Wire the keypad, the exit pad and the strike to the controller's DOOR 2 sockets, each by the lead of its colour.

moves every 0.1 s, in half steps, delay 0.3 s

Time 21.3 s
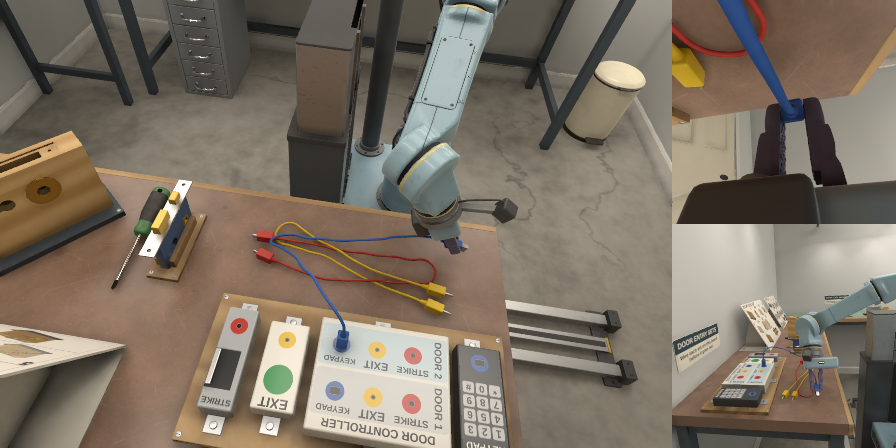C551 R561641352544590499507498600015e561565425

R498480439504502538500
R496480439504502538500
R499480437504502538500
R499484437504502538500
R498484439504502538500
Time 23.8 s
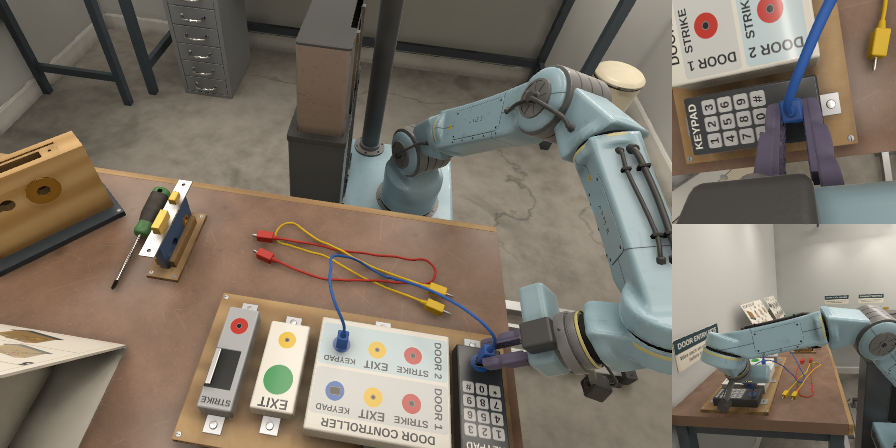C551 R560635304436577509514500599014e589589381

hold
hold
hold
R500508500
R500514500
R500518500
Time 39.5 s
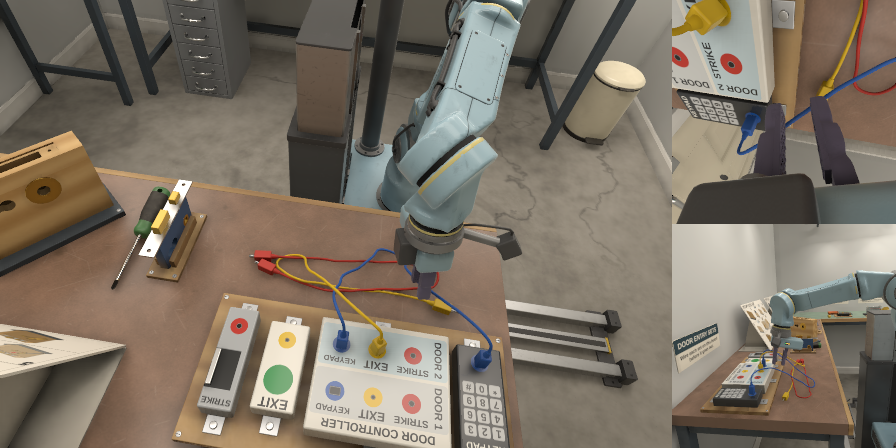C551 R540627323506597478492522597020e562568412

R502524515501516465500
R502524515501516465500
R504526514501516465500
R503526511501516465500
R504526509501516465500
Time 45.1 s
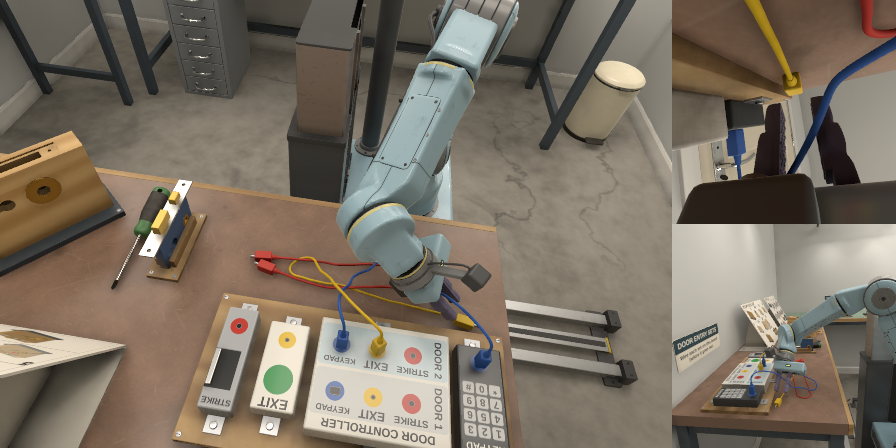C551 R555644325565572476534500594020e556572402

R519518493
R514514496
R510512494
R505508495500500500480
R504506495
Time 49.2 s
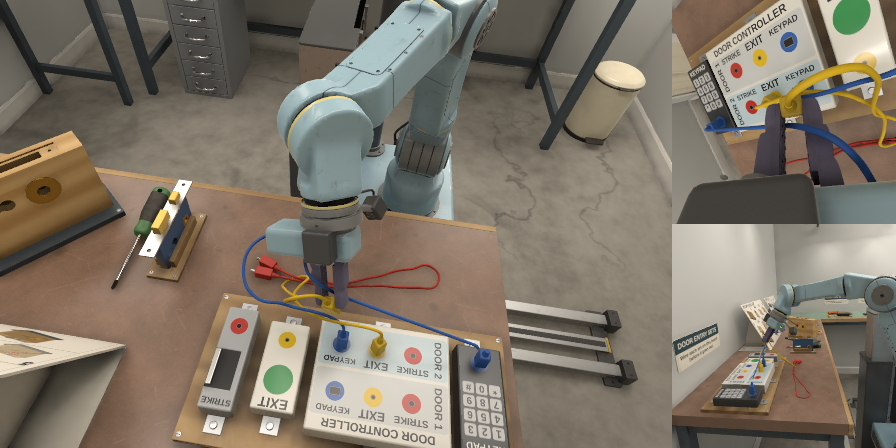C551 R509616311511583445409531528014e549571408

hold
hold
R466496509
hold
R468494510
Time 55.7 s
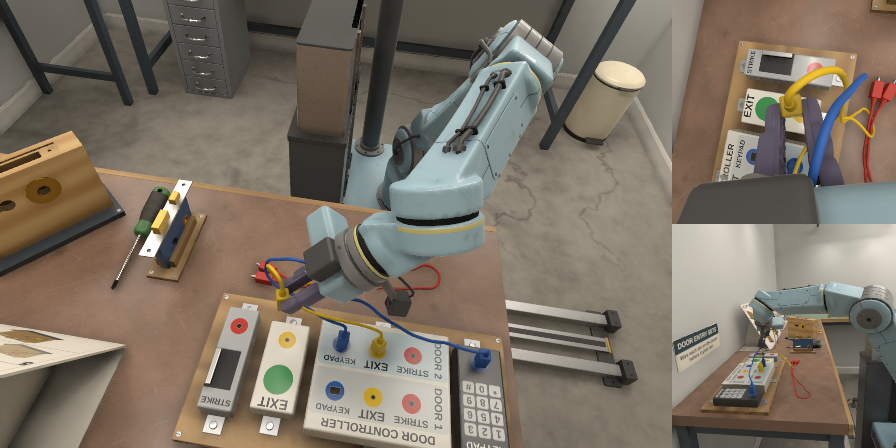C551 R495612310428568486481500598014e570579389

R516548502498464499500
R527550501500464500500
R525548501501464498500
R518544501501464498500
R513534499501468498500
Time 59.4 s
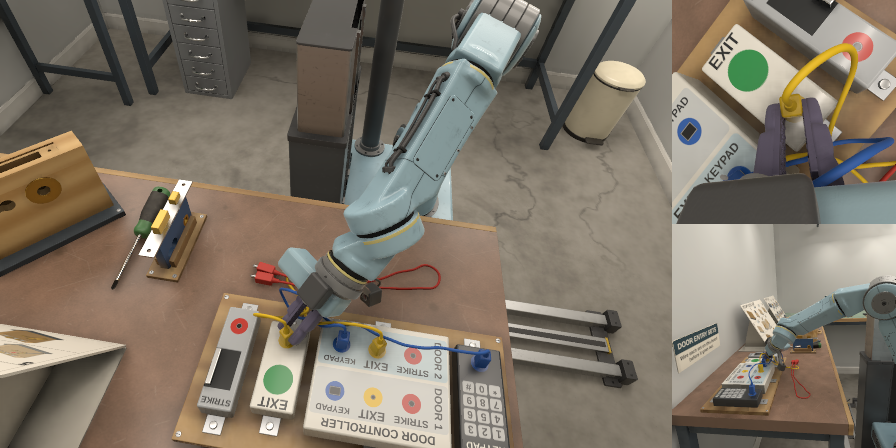C551 R496638311445570454436500577014e564573400

R511490505
R520480512
R528468520
R530458525502506494500
R530456527506516487500
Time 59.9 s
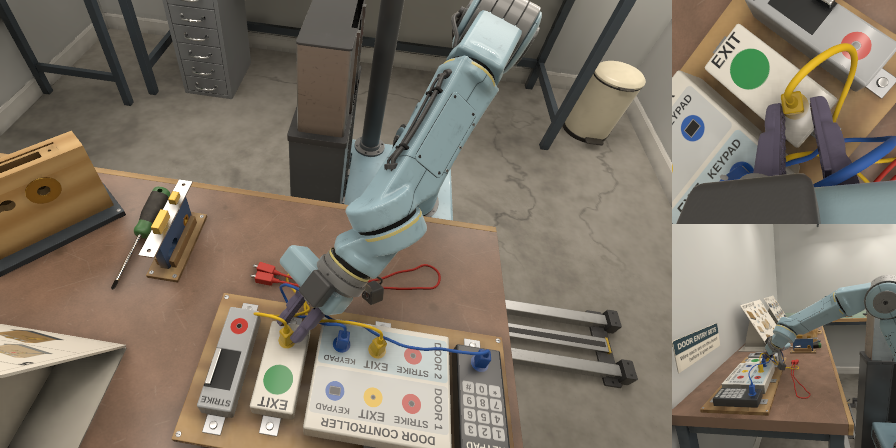C551 R497637311445570454436500577020e564572401

R526450526511524482500
R523442523512526480500
R520442518512524480500
R517444515512524479500
R511452511512524480500
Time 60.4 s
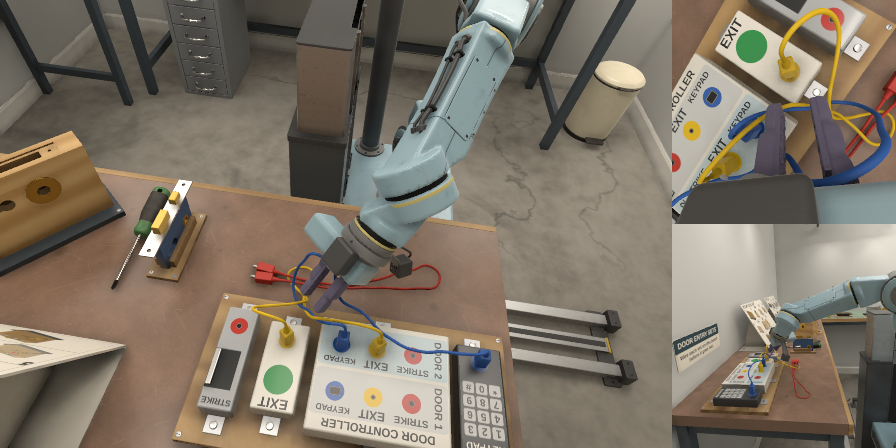C551 R504625318447576462444502583020e566569409

R508460508511520484500
R505474504507514490500
R502488501
R500498500
hold
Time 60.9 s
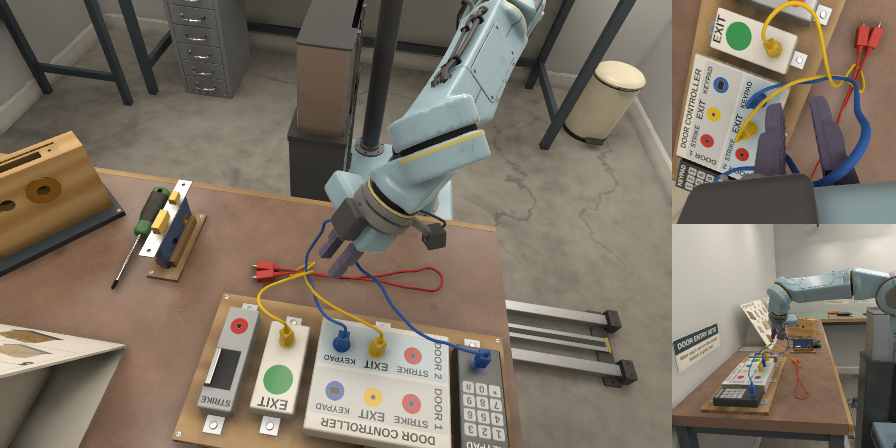C551 R508612322454586480462501593020e566570406

hold
R501500504499514498500
R499500510500530494500
R499500510500536494500
R499498510500536494500
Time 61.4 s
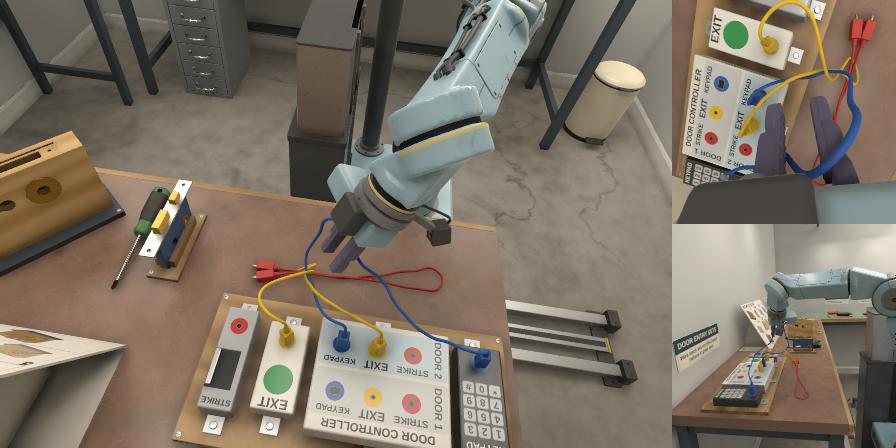C551 R509610322456588484466500594020e566571404

R501498513500536494500
R499500512500536494520
R499498512501536496500
R501498513501534496500
R501500511500534494500
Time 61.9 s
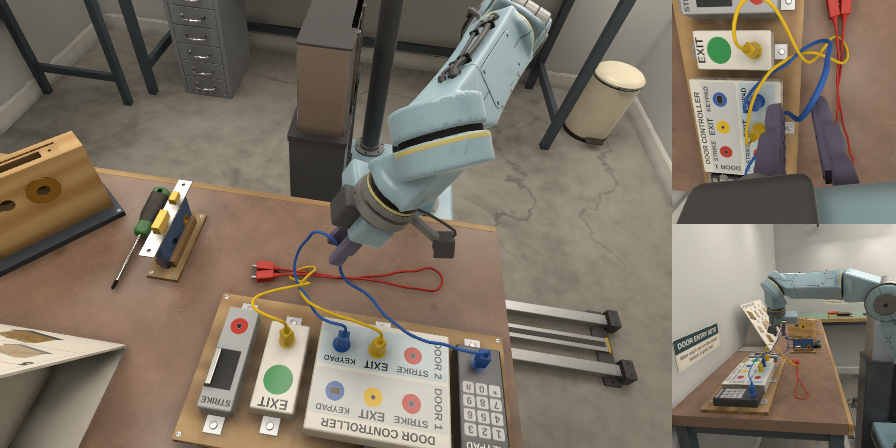C551 R509609325458591497497502600020e567573399

R501500513500536494500e490510483
R501500511500536494500
R501498511500534494500
R502500507499530496500
R500500506499524496500
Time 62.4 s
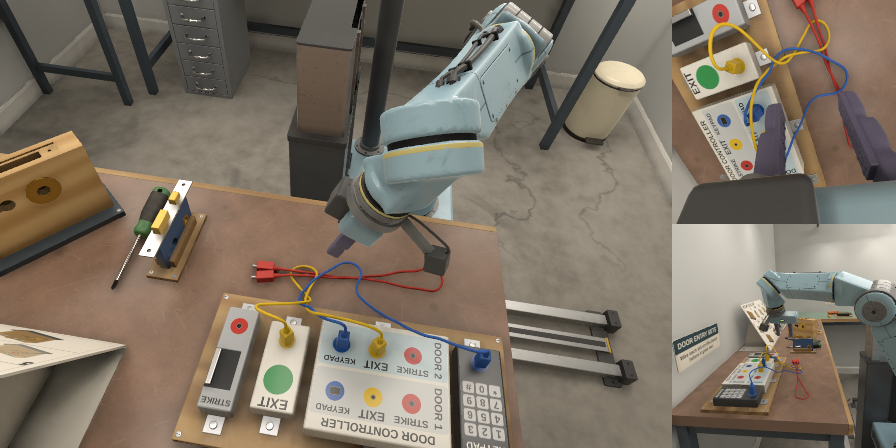C551 R509609328464593510531501595040e567576393

R498500506501514498500
R499500502
hold
hold
R497504503509486496480
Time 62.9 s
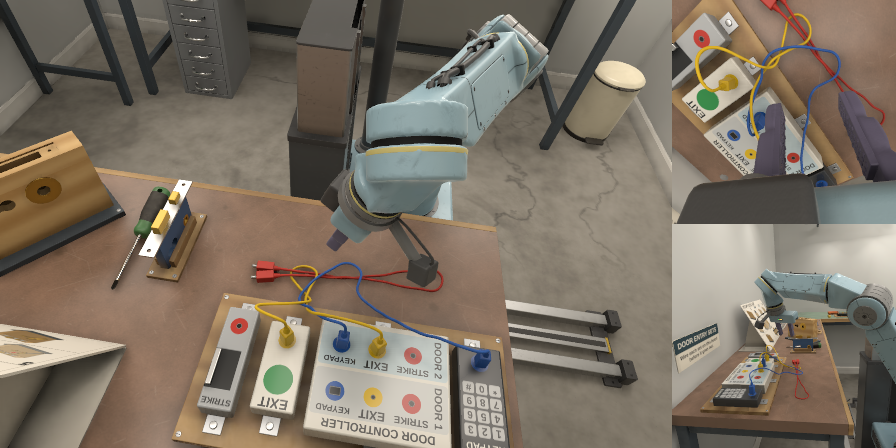C551 R509609331471594518553500585040e565579390

R495508509517474492500
R493512510521470493500
R492512512521468493500
R493512510521468493500
R492510512521470493500
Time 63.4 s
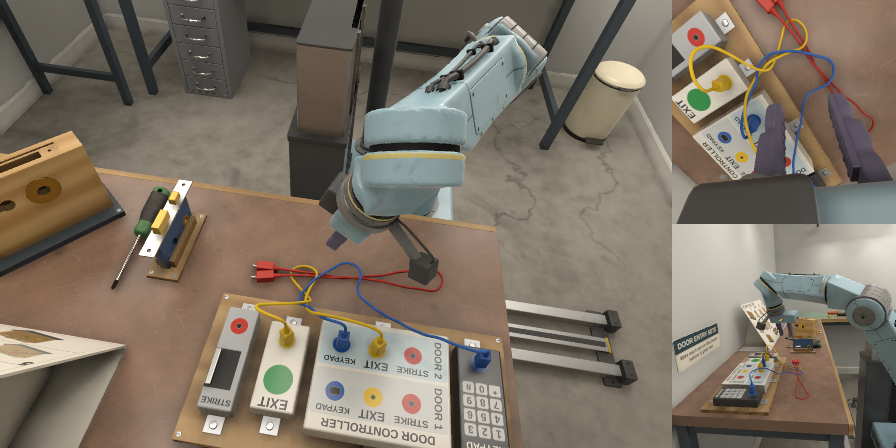C551 R509610331472594521545493589026e564579389

R495512511521470493500
R493512510521470493500
R492512512521470493500
R492512512521470493500
R493510510521470493500
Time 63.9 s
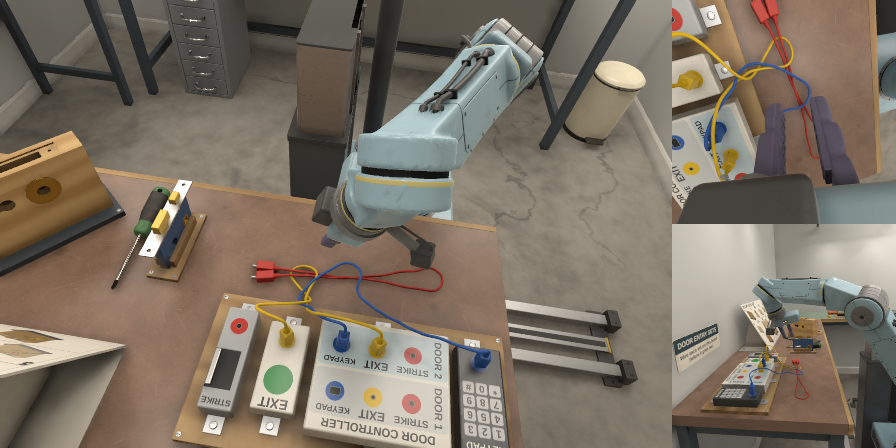C551 R507613335470590531516473595020e563579388

R493512510522470494500
R493512510521470493500
R493512510521468493500
R491510510521470493500
R492512508521470493500
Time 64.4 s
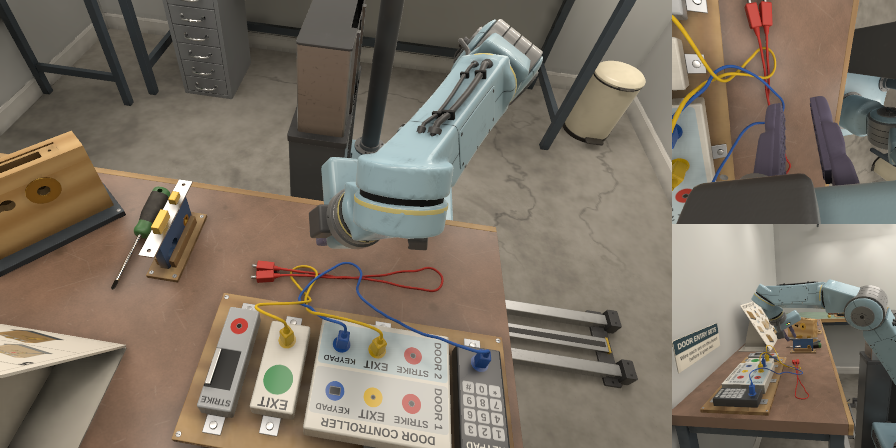C551 R505616338465585539487454588020e563579388

R491512510521470493500
R493512510521470493500
R493512509521470493500
R493512509521470493500
R492512508521468493500
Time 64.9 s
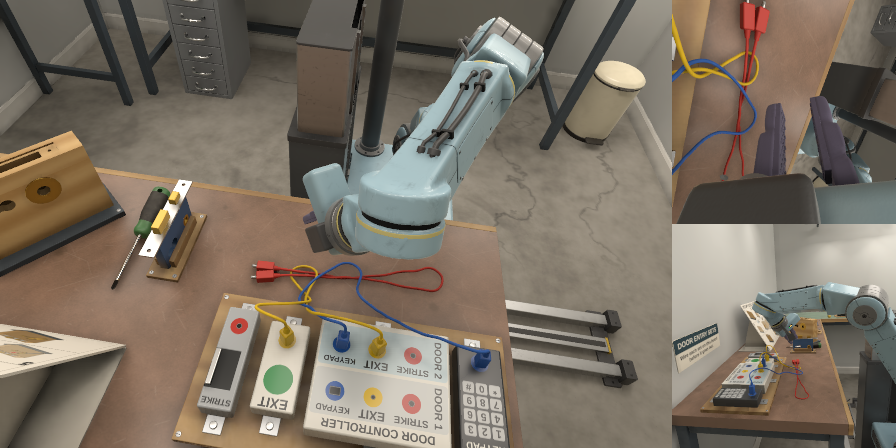C551 R502619341458579544460440570020e564579389

R492512508521468493500
R492512508521470493500
R492512508521470493500
R493512509521470493500
R494512507521470493500
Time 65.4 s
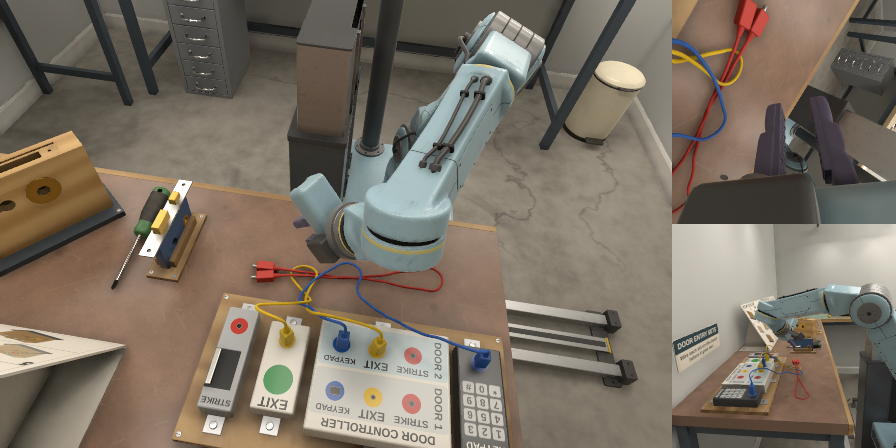C551 R500623343450573546439432542020e564578391

R492512506521470493500
R492512508519470493500
R492512508519468493500
R492512506521468493500
R493514504521470493500
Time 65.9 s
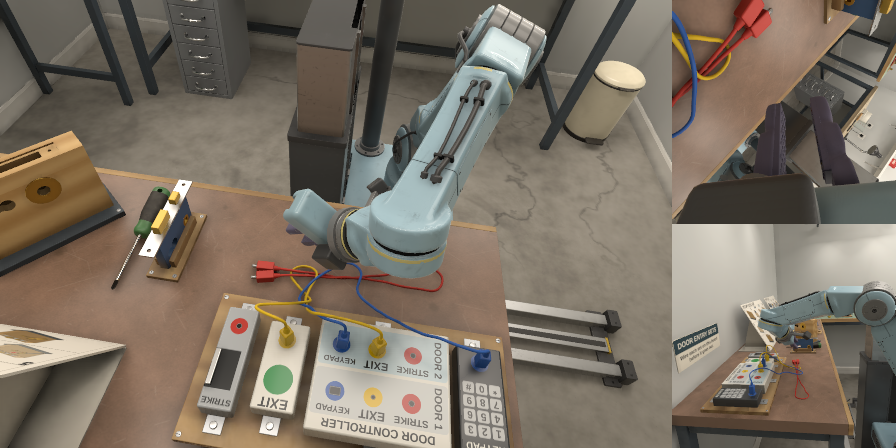C551 R498626345441568545428432508020e565576393

R492514506521470493500
R492512506521470493500
R493512504521470493500
R493514504521470493500
R493514504519470493500
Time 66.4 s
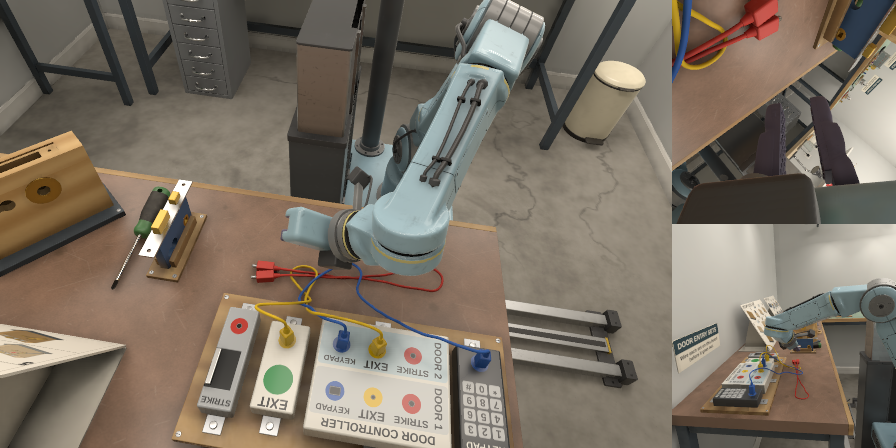C551 R496630347433564539426438473020e565574397

R493514504519470493500
R493514504521468493500
R495514503521470493500
R495514505521470493500
R493516502521470493500
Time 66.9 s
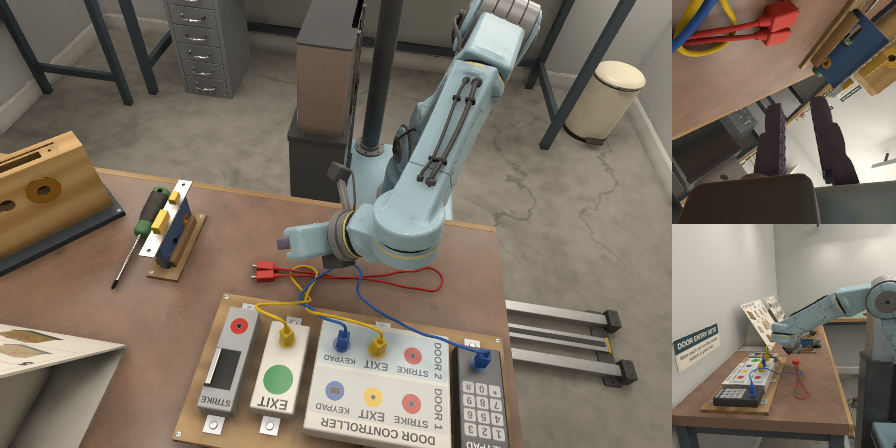C551 R494634348427561531434451442020e564572401

R493516502519470493500e489492516
R493516502519470493500e487492517
R493514504521470493500
R496516501521470493500
R496516499521468493500
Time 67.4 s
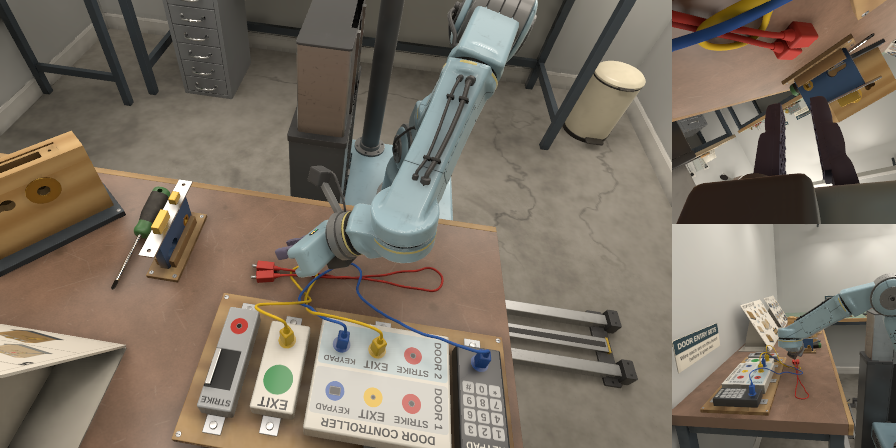C551 R492638349424561521453469417020e562571404

R496514501521468493500
R496512499519470493500
R498510499516476494500
R498508499514480496500
R498504499507488498500
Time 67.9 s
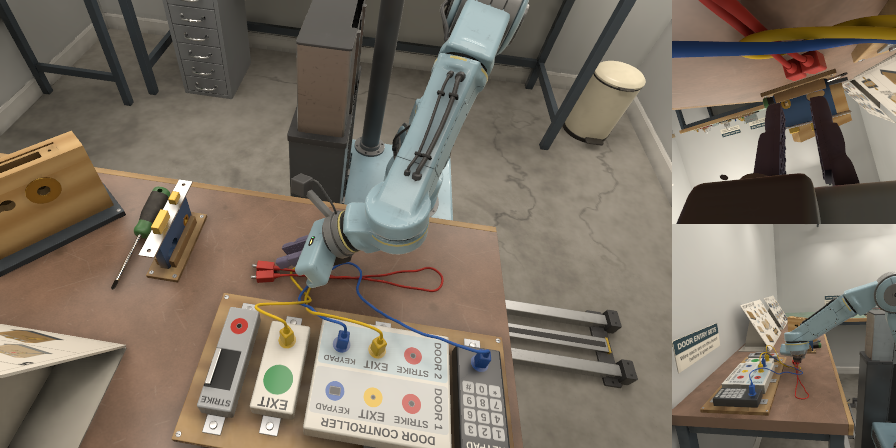C551 R491642349423562512475488404020e561569408

hold
hold
hold
R498510506500504500500
R497520512500506500500
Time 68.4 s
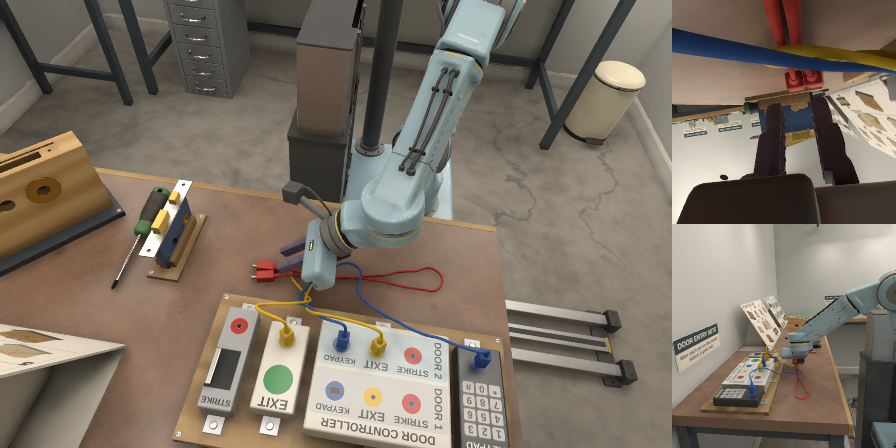C551 R490644349424564505493500400020e560569409

R497526510
R499524504
R500518500
R499510502
R501506511
R502506521
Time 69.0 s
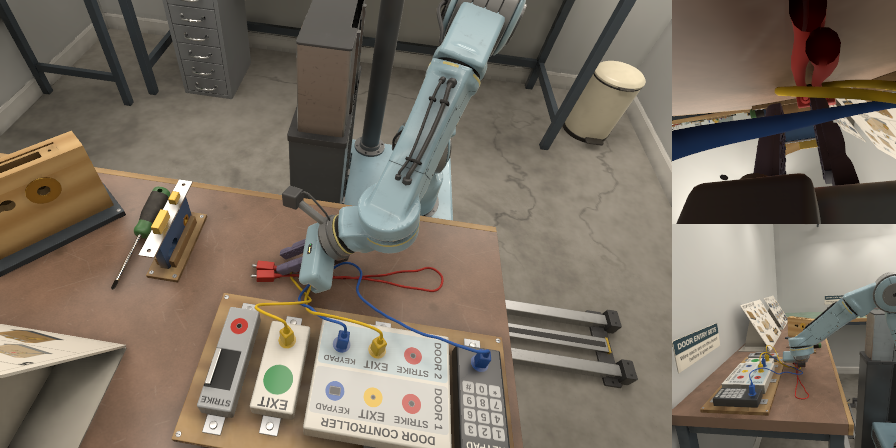C551 R489649351424564507491500400020e560570407

R503506528
R503502528
R501492517
R499478502502500499500
R498474477502490499500
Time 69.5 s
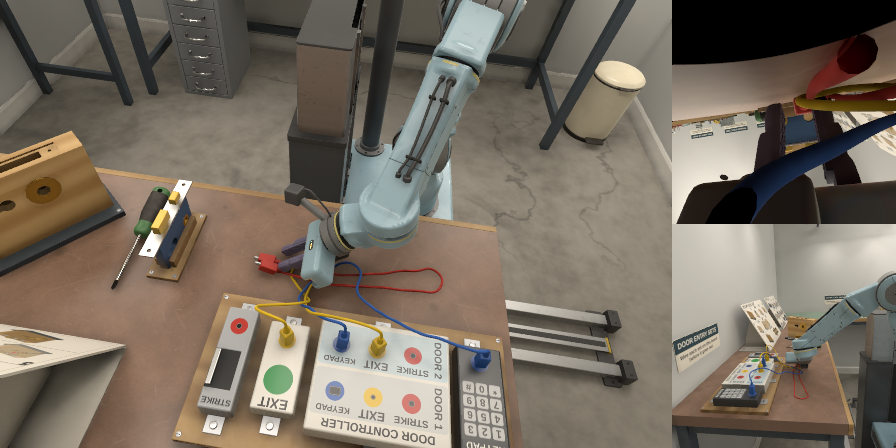C551 R490649354423564506491499400021e560569409

R499476458502478499500
R499486452500474500500
R498492454500474500500
R499498473500484500500
R500500492
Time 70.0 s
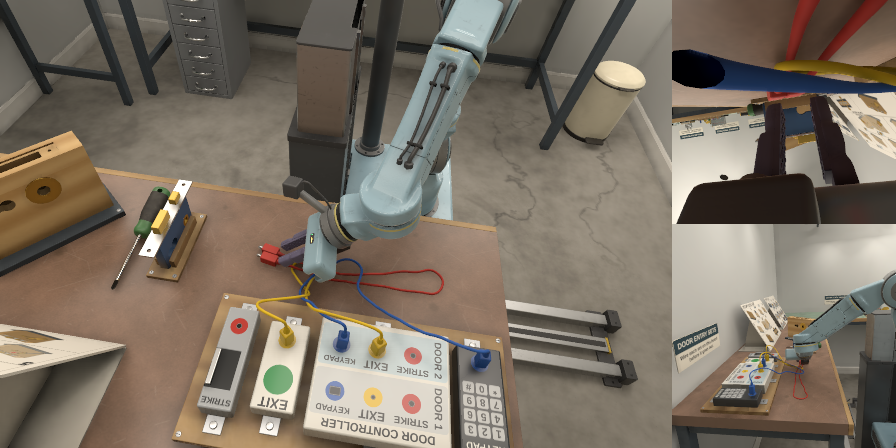C551 R490645351424565501498500400020e560568412

hold
hold
R490500506500512500500
R482500512500524500500
R479502515500528500500
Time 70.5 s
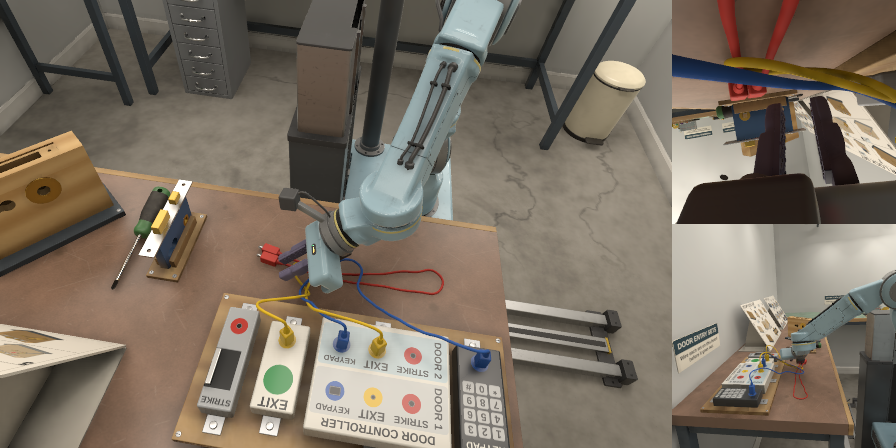C551 R490644345424565492510500401020e560568412

R479500517500528500500
R479502515500528500500
R482502514500526500500
R489510509500516500500
R497516503
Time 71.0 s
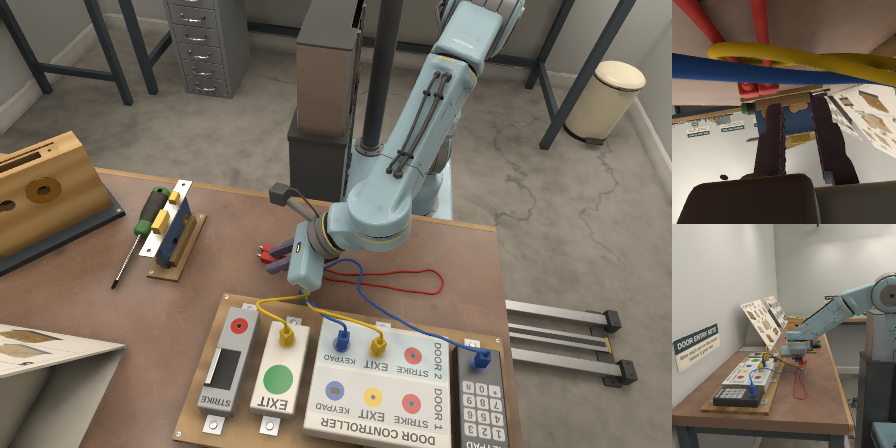C551 R485644348424565509488500401020e559570406

R500516500
R501512498500498500500
R498510493500492500500
R496510486500484500500
R494510478501476498500
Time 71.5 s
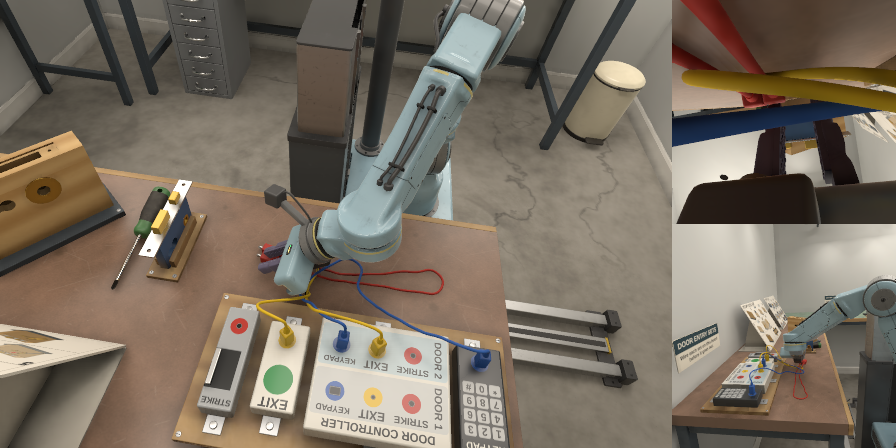C551 R483646350425565516479500402020e558572402

R495510474501472498500
R497510474500474500500
R498508477500478500500
R498496485499486498500
R502484492499496498500
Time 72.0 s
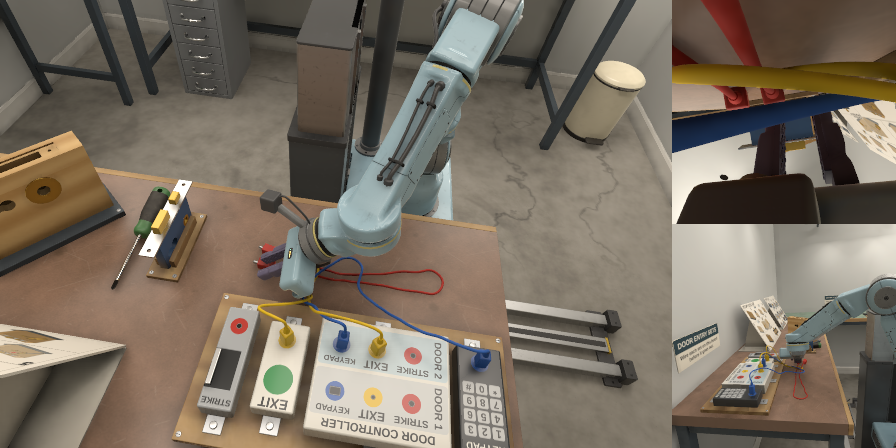C551 R482646346423564503496500400020e558571403

R516480502498508499500
R532488511500518500500
R538496513500522500500e508498502
R536502512500522500500
R521502508500514500500
